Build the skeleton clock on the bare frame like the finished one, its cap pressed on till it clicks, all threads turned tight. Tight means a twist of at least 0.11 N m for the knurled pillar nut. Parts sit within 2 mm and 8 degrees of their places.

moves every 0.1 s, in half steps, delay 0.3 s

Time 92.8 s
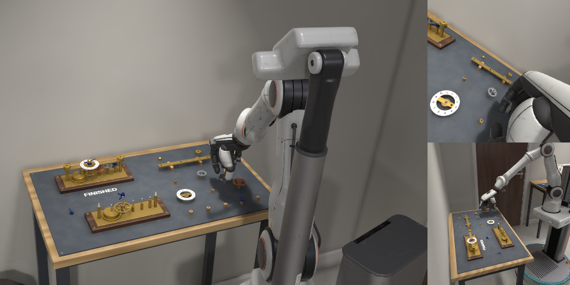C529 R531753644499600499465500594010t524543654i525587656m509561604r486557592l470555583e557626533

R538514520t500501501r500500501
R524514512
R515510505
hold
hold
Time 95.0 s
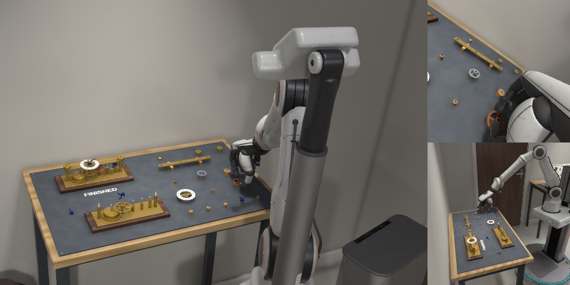C529 R544762651500600499465501594009t524545655i525588656m509562605r486557594l470555584e560631543

Ri501495500
Rt500503500i501494500
Rt500503500i501494500
Ri500495500
Rt500503500i500494500
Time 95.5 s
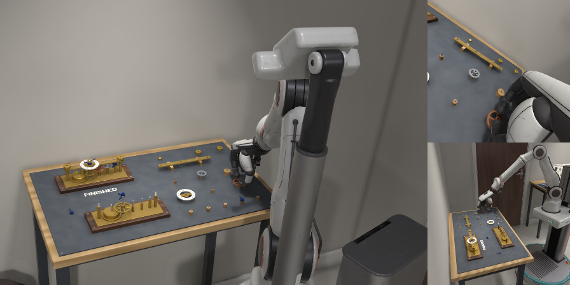C529 R545762651500600499465501594004t525549655i525585657m509562605r486557594l470555584e560631543

Rt500504500i501494500
Rt500499500i500498500
Rt500502498i500498498r500500499
Rt501505496i501496496m500500496r500500496l501501497
Rt501507496i501495496l501501496
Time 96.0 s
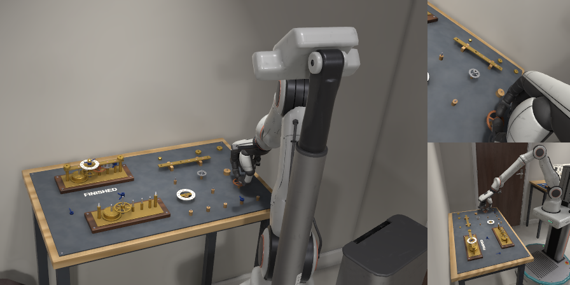C529 R545761651500600499465501594000t524552656i526578658m509562605r486557594l470555584e560631543

Rm500500495r500500496
Rt501507497i501494497m500500496r500500496l501501496
Rm500500496r500500496
Rm500500496r500501496l500501497
Rm500500496r500501496l500501497
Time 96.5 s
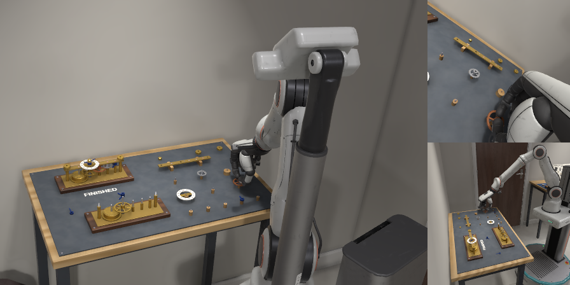C529 R545762651500600499465501594000t524551655i526578657m509562600r486557589l470556581e560631543

Rm500500496r500501496l500501497
R502490498m500500496r500501496l500501497
R502478498m500500496l500501497
R500464498m500501497r499502498
R493454493
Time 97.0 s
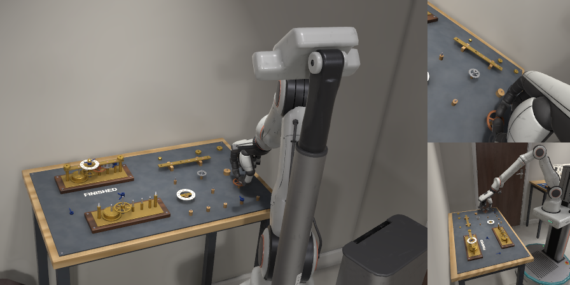C529 R545762651500600499465501594000t524551655i526578657m509563594r486558584l469558576e560631543

R468452479
R443460464m500501499r500502498
R423470455
R414474451
R412480449
